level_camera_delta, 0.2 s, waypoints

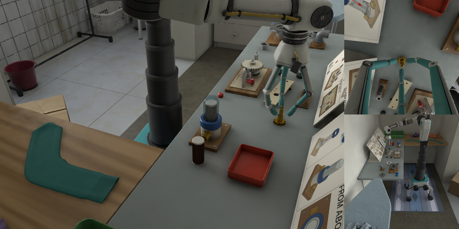R 284 508 753, 0 100 0, -76 0 65, 30, tips 0 -21 199, 19 10 200, -18 11 200. Base. Camera 1377, -3 56 83, 100 5 0

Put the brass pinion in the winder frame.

R500524501500500500501t500500500i500500500m500500500
